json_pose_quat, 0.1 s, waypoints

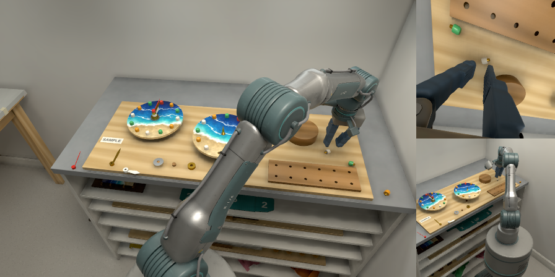R 555 -389 63, 8 7 -99, -5 100 7, 21. Base. Camera -201 -171 789, 68 19 -71, 21 -98 -5
{"arm": {"position": [0.555, -0.389, 0.063], "rotation": [0.039, -0.023, 0.998, 0.036], "gripper": 0.021}, "base": [0.000, 0.000, 0.000]}

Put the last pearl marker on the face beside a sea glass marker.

{"arm": {"position": [0.554, -0.390, 0.064], "rotation": [0.024, -0.144, 0.989, 0.024], "gripper": 0.020}, "base": [0.001, 0.000, 0.000]}
